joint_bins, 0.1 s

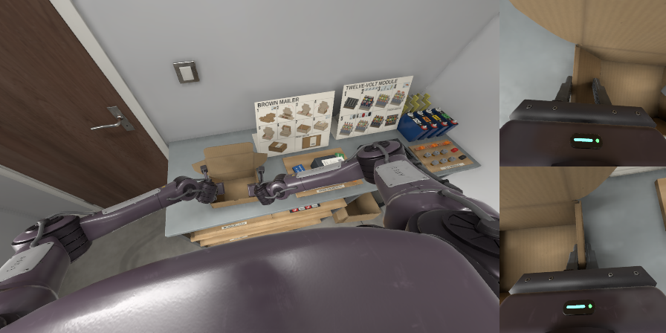R joints 55 36 -113 93 -9 -54 117, 467 -128 27, 58 -3 -81, -4 -100 1, 10. L joints 44 34 -86 93 -34 -55 114, 475 83 58, 46 -1 -89, -3 -100 0, 38. Torso joints 883. Base. Head -12 58. Camera 121 -14 780, 52 -11 -85, -21 -98 0

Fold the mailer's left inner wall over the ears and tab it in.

128 128 128 128 128 128 128 16 129 129 121 128 140 129 123 58 128 128 128 128 128 128
